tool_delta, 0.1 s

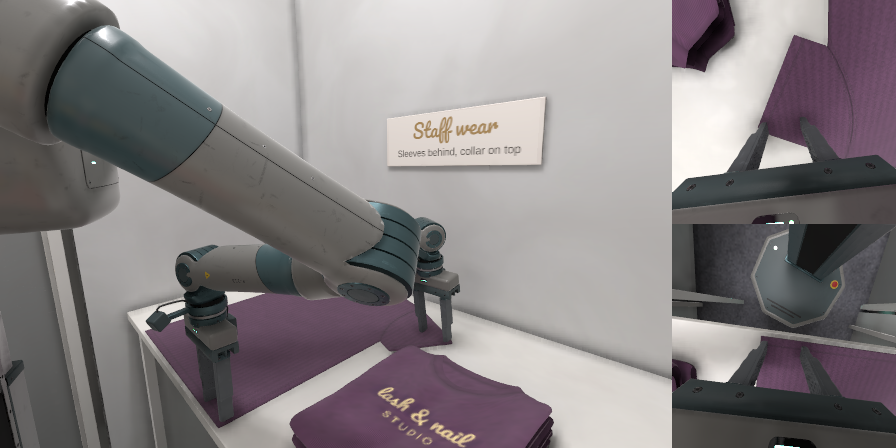R -235 435 581, 0 100 0, -66 0 75, 61. L 232 437 824, 12 99 10, -66 0 76, 59. Base. Camera 454, -1 18 98, 100 4 0

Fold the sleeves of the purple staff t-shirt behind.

R500499504500500500500 L500500505 B500500500
